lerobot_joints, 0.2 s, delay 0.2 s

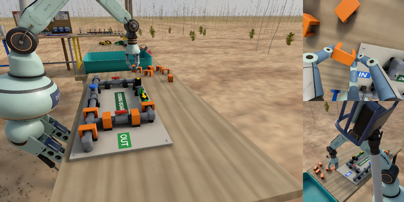R joints -12 32 93 -3 46 123, 507 113 893, 0 0 -100, -32 -95 0, 29, tips 0 -57 146, 5 4 146, -4 4 147. Torso joints 251. Base. Camera 373 -1011 1197, 20 88 -43, 98 -22 -1
{"j1.pos": -12.1, "j2.pos": 31.6, "j3.pos": 93.0, "j4.pos": -2.7, "j5.pos": 46.5, "j6.pos": 122.5, "grip.pos": 21, "thumb_x.pos": 0.0, "thumb_y.pos": -56.6, "thumb_z.pos": 146.0, "index_x.pos": 4.8, "index_y.pos": 3.6, "index_z.pos": 146.4, "middle_x.pos": -4.5, "middle_y.pos": 3.5, "middle_z.pos": 146.6, "t1.pos": 251.1, "forward.pos": 0.0, "left.pos": 0.0, "turn_left.pos": 0.0}

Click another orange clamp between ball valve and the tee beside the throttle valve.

{"j1.pos": -5.2, "j2.pos": 16.9, "j3.pos": 107.6, "j4.pos": -1.4, "j5.pos": 46.6, "j6.pos": 107.3, "grip.pos": 33, "thumb_x.pos": 0.0, "thumb_y.pos": -11.1, "thumb_z.pos": 133.4, "index_x.pos": -36.1, "index_y.pos": -20.9, "index_z.pos": 97.4, "middle_x.pos": 37.4, "middle_y.pos": -21.0, "middle_z.pos": 96.6, "t1.pos": 251.1, "forward.pos": 0.0, "left.pos": -0.2, "turn_left.pos": 0.0}
